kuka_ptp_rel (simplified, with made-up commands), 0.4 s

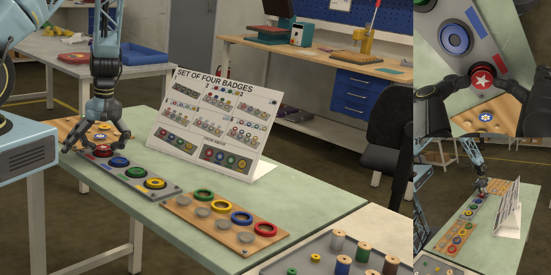R joints 1 48 21 112 -36 27 -81, 641 162 22, 0 0 -100, -60 80 0, 42, tips 0 -34 158, 30 116 165, 0 32 160, -30 118 162. Torso joints 606. Camera -482 -787 615, 83 43 -34, 49 -87 9

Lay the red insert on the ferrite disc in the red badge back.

GRIP(48.5)
SET_thumb({thumb_x 0.0, thumb_y -3.0, thumb_z 1.1})
SET_index({index_x 0.0, index_y -3.0, index_z 1.7})
SET_middle({middle_x 0.0, middle_y 4.1, middle_z 2.2})
